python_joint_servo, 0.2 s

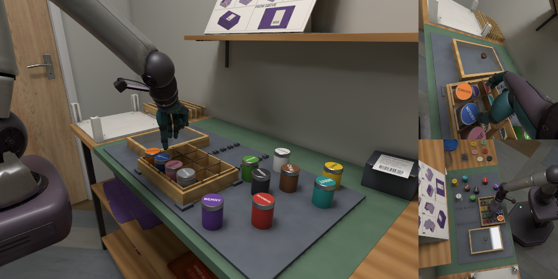R joints -34 16 -44 124 -110 -41 75, 445 61 120, 0 -1 -100, 71 70 0, 69, tips 15 5 125, 24 89 125, 7 89 125, -10 41 66, -21 40 59. Torso joints 603. Base. Camera 93 -549 394, 59 72 -37, 77 -64 -1
arm.servo_j([-0.599, 0.281, -0.764, 2.167, -1.914, -0.718, 1.304])
arm.gripper.move(0.069)
arm.move_thumb(0.015, 0.005, 0.125)
arm.move_index(0.024, 0.089, 0.125)
arm.move_middle(0.007, 0.089, 0.125)
arm.move_ring(-0.010, 0.041, 0.066)
arm.move_little(-0.021, 0.040, 0.059)
torso.move(0.603)
base.move(0.000, 0.000, 0.000)

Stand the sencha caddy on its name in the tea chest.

arm.servo_j([-0.413, 0.453, -0.782, 1.970, -1.898, -0.902, 1.264])
arm.move_thumb(0.015, 0.004, 0.124)
arm.move_index(0.023, 0.088, 0.126)
arm.move_middle(0.006, 0.089, 0.125)
arm.move_ring(-0.010, 0.041, 0.065)
arm.move_little(-0.021, 0.039, 0.060)
